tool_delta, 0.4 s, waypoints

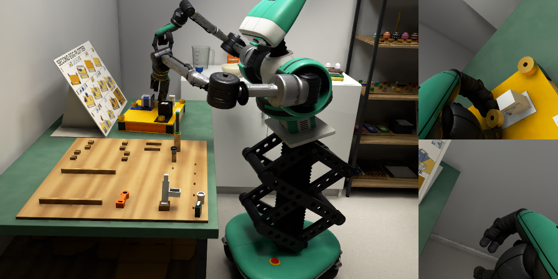R -198 326 1820, 0 100 0, -98 0 18, 26, tips 15 26 124, 24 68 125, 7 67 125, -10 40 66, -22 39 59. L -179 465 1530, -18 98 -1, -3 -1 -100, 21, tips 14 -27 125, 24 -64 124, 6 -61 124, -10 -40 60, -21 -40 54. Base. Camera 1378, 1 38 92, 100 -3 0

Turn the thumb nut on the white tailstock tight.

R499500500t500500500r500500500l500500500 L500498499488501424489t501497499i500501501m500498501r500500506l500501506 B500500500
